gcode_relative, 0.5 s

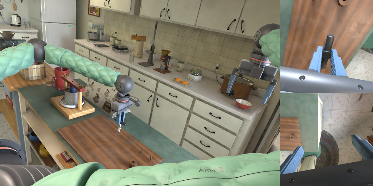R 740 -572 515, 0 0 -100, 0 -100 0, 110. L 686 -82 203, 0 -1 -100, -99 10 0, 19. Base. Camera -30 -499 749, 83 39 -41, 48 -87 15

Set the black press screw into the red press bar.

T1 G91 G1 X0.1 Y0.0 Z-0.1
T2 G91 G1 X37.8 Y110.6 Z34.0 A0.3 B-0.2 C8.4 S0.4
